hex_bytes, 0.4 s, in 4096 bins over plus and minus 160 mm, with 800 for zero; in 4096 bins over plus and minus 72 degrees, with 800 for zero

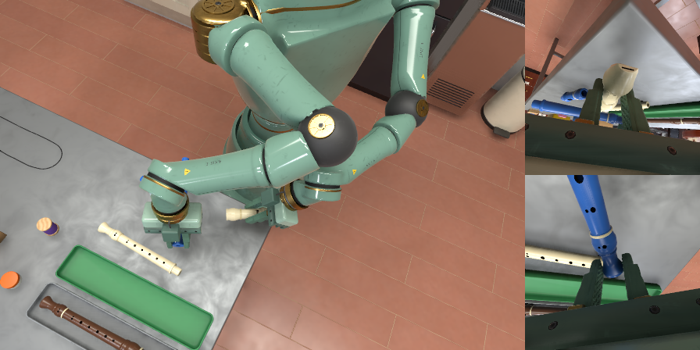R -118 782 213, 1 97 -25, 100 0 2, 25. L 43 792 289, -64 77 -4, 7 0 -100, 23. Camera 852, 8 89 44, 100 -9 0

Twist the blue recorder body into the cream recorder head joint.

8F45787DC8D4808B51FFF800800800800800800FFA
